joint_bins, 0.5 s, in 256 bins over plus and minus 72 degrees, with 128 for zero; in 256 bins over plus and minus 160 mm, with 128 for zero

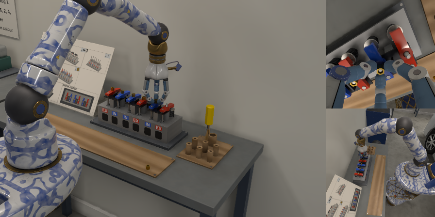R joints 1 36 -13 88 9 58 133, 567 -92 145, 0 0 -100, -87 -50 0, 14, tips 0 -15 146, 13 8 147, -13 7 147. Torso joints 553. Base. Camera -567 -798 737, 78 46 -43, 52 -85 4

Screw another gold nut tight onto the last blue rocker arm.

143 127 151 128 112 127 30 31 128 128 128 129 128 127 127 129 128 128 128 128 128
